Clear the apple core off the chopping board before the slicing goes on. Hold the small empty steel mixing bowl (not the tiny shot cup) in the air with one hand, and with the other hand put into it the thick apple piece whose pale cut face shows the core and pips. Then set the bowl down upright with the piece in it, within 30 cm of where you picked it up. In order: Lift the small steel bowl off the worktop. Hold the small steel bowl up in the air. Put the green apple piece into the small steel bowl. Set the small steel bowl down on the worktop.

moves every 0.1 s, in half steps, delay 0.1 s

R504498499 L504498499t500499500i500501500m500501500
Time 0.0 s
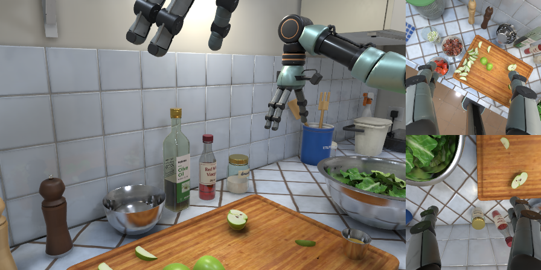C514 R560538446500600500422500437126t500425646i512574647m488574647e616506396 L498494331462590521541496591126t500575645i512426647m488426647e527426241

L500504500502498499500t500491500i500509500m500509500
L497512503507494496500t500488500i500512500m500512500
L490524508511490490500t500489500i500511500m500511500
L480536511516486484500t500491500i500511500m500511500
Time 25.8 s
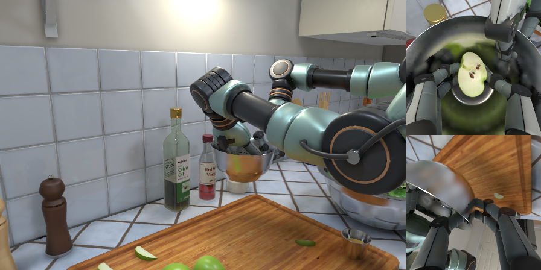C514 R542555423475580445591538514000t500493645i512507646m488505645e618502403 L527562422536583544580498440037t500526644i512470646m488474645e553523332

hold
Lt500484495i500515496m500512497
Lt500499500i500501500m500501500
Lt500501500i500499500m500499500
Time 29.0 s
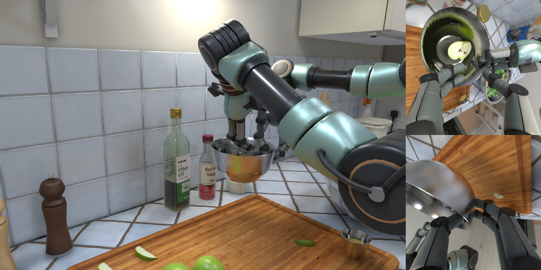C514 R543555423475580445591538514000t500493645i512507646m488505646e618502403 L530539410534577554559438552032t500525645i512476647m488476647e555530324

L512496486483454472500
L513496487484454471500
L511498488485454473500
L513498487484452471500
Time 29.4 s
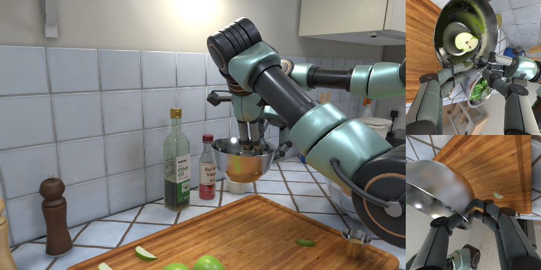C514 R543555423475580445591538514000t500493645i512507646m488505646e618502403 L532539407530577556520438576032t500525645i512476647m488476647e559533321

L512496486484452471500
L512496486483454474500
L510496486483454474500
L511498488485454473500
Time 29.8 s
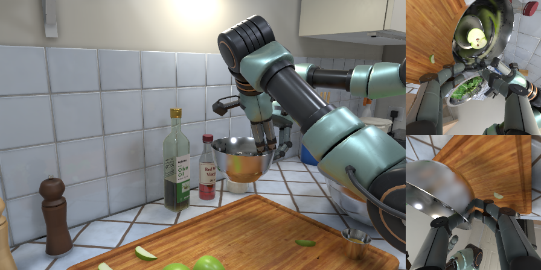C514 R543555423475580445591538514000t500493645i512507646m488505646e618502403 L534539405526578556485446583032t500525645i512476647m488476647e562534320

L511500488485456473500
L510512491486464477500
L506530494491474484500
L502546499495484491500
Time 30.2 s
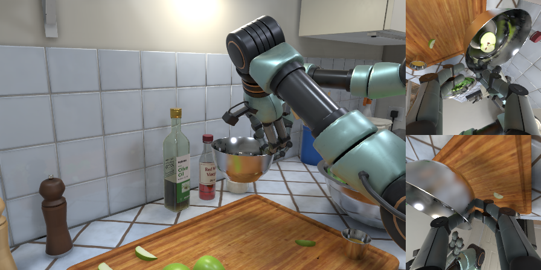C514 R543555423475580445591538514000t500493645i512507646m488505646e618502403 L535541403524580556453459578032t500525645i512476647m488476647e565536319

L499554503
L499554504t500495500i500506500m500506500
L499548503
L500532500i500506500
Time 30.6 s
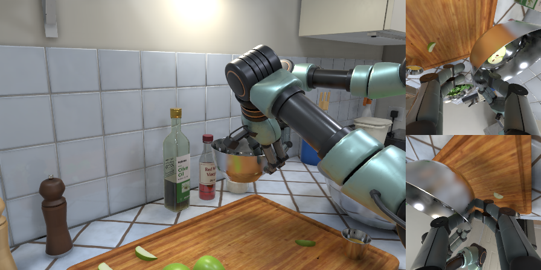C514 R543555423475580445591538514000t500493645i512507646m488505646e618502403 L535552404524580556448462577028t500523645i512478647m488478647e568538316

L502514499t500495500i500506500m500506500
Lt500495500i500506500m500506500
Li500506500m500506500
Lt500495500i500506499m500506499
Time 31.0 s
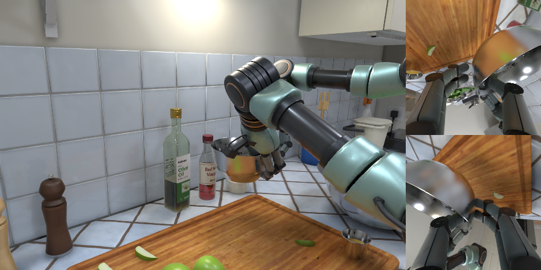C514 R543555423475580445591538514000t500493645i512507646m488505646e618502403 L535555404523580556448462577015t500517645i512485647m488485647e569539315

Lt500495500i500506499m500506499
Lt500495500i500506500m500506500
Lt500495500i500505500
Lt500495500i500505500m500504500
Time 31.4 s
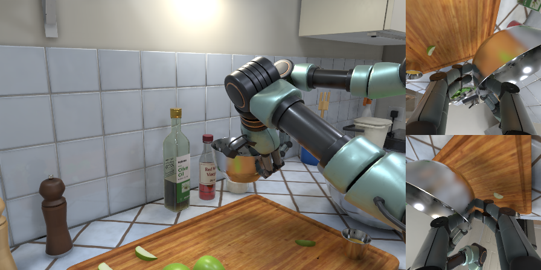C514 R543555423475580445591538514000t500493645i512507646m488505646e618502403 L535555404523580556448462576003t500512645i512491647m488491647e569539315

Lt500495500i500501500m500504500
Lt500495498i500506498m500505498
Lt500483490i500516492m500513493
Lt500473481i500525485m500522487
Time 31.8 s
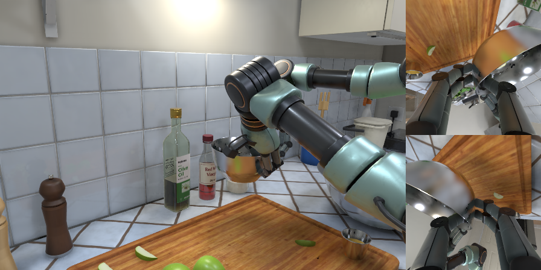C514 R543555423475580445591538514000t500493645i512507646m488505646e618502403 L535555404523580556448462576000t500509646i512493647m488495647e569539315

Lt500470479i500526484m500523486
Li500526485
Rt500516492i500485493m500489495 L501496497
Rt500499500i500500501m500499500
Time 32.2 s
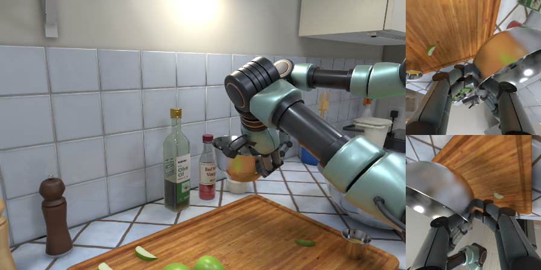C514 R543555423475580445591538515000t500493645i512507646m488505646e618502403 L535555404523580556448462577000t500507644i512494646m488496645e569539315

Rt500498500i500501500m500501500
Rt500498500i500503500m500503500
Rt500498499i500504499m500504499
Rt500493500i500508500m500510500
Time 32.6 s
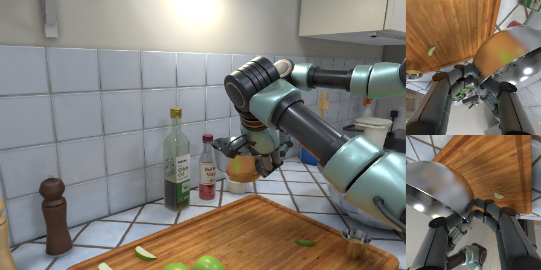C514 R543555423475580445591539515002t500489646i512509646m488508646e618502403 L535555404523580555448462577000t500507644i512494646m488496645e569539315

Rt500484500i500516500m500517500
Rt500486500i500513501m500515501
hold
hold
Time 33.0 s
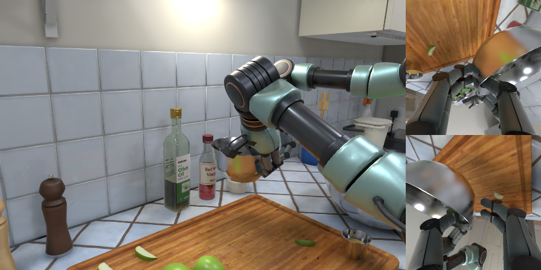C514 R543555423475580445591539514030t500476645i512523647m488522646e618502403 L535555404524580555448462577000t500507644i512494646m488496645e569539315

hold
Ri500501500
R508486498
R512470498
R520454504500504500500 L499496496501498502500
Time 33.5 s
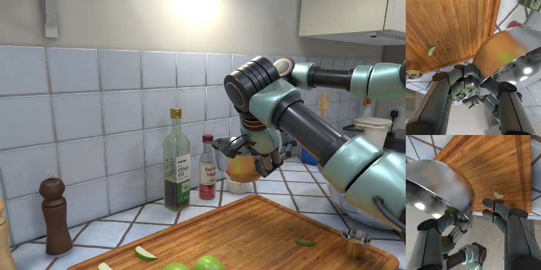C514 R543553423475580445591539514034t500474645i512525647m488525647e618503403 L535555404524580555448462577000t500507644i512494646m488496645e568539315

R530442515499514503500 L494496494501496502500
R538448528495524504500 L484494490500492500500
R541466535493532504500 L477494487500488500500
R538480540493536504500t500492500i500509500m500509500 L465492484503484501500
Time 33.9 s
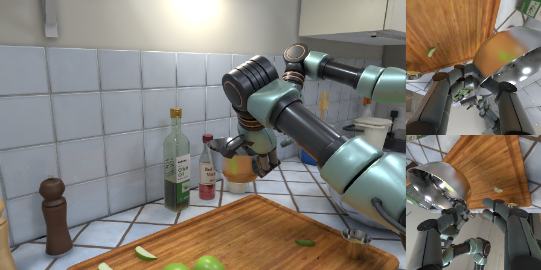C514 R550543429465578448591541499034t500474645i512525647m488525647e625512402 L531555403520580556444462574000t500507644i512494646m488496645e566539313

R536486541493538504500t500483500i500517500m500517500 L454494481503480501500
R533486538493536504500t500483500i500517500m500517500 L443496481500476500500
R531488532495532504500 L436498483500474500500
R528490527497526505500 L431500487501474502500
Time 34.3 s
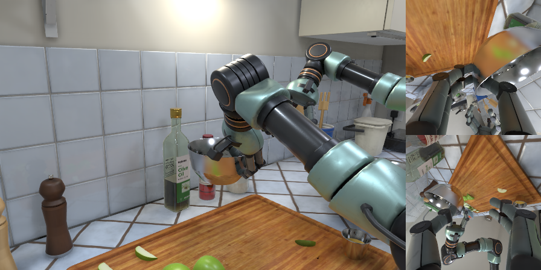C514 R555540436451575455587543476064t500459645i512540647m488539647e633518404 L521554400512580559434462565000t500507644i512494646m488496645e562539309

R519492519497520503500 L429504494501474502500
R513494513497512503500 L426508499501474502500
R505496503498504501500 L428512504503476501500
L429516508503480501500
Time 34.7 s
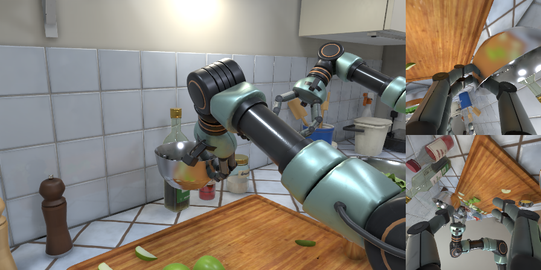C514 R559539441444573460583544465070t500456645i512543647m488542647e639521405 L505556399501580560423462552000t500507644i512494646m488496645e553537306

L428516513501480502500
L430520516501480502500
R504498499 L434524517501482502500i500526485m500521488
L441532519501484502500
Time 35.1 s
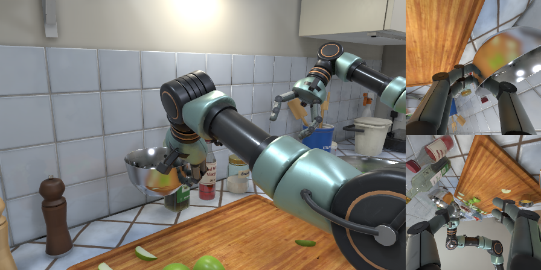C514 R558539440445573460583543465070t500456645i512543647m488542647e639521405 L490561402493580560417462540000t500507644i512494646m488496645e546533309

L446540522501488502500
L457552522501492502500
L469558521501494502500
L479560519
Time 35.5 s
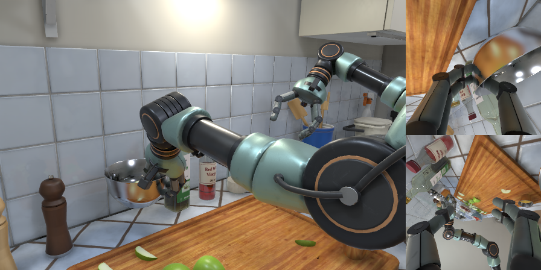C514 R559539441445573460583544465070t500456645i512543647m488542647e639521405 L478571407488580559414462534000t500507644i512494646m488496645e541528314

L485554519
L492544513
L498534507
L501524502
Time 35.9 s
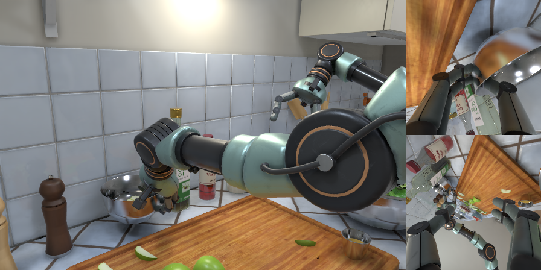C514 R559539441445573460583543465070t500456645i512543647m488542647e639521405 L475583411487580559414462533000t500507644i512494646m488496645e539522320

L502518499
L503512497
hold
L504496499
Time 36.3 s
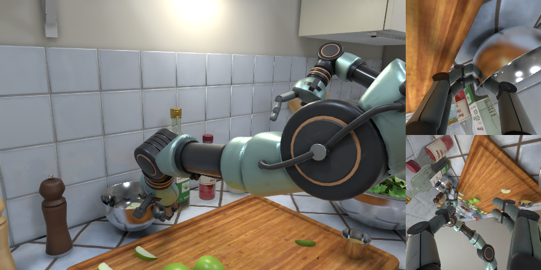C514 R559539441445573460583543465070t500456645i512543647m488542647e639521405 L475587411487580559414462533000t500507644i512494646m488496645e538520322

hold
hold
hold
hold
R502498499 L504494499
